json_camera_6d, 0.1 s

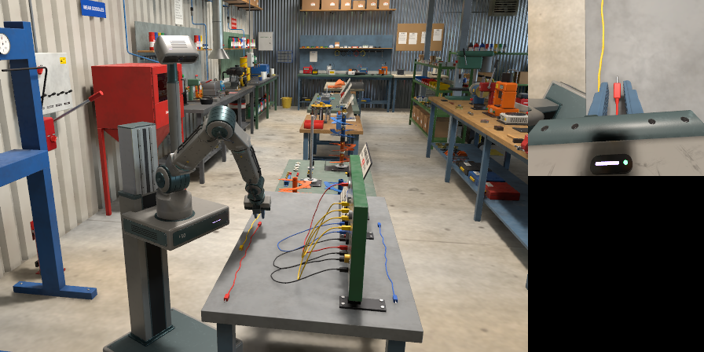R -20 175 2015, 8 63 77, 99 3 -12, 22. Base. Camera 773, 0 -96 -28
{"arm": {"position": [-0.020, 0.175, 2.015], "rotation": [0.103, -0.775, 0.623, 0.992, 0.033, -0.124], "gripper": 0.022}, "base": [0.000, 0.000, 0.000]}

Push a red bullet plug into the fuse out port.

{"arm": {"position": [-0.020, 0.195, 2.020], "rotation": [0.163, -0.773, 0.614, 0.980, 0.053, -0.193], "gripper": 0.022}, "base": [0.000, 0.000, 0.000]}
